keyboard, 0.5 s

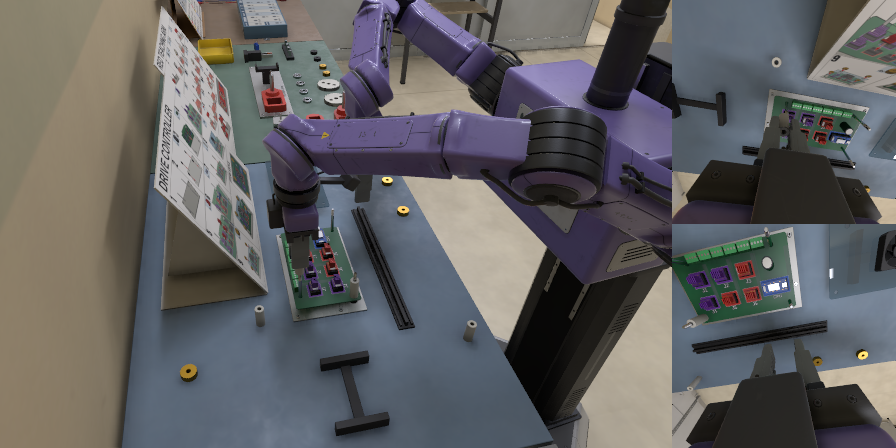R 61 564 783, 0 100 0, -22 0 98, 30. L -46 572 602, 0 100 0, -22 0 97, 15. Base. Camera 696, 2 64 77, 100 -3 0

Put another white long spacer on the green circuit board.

L> f2 w1 x15
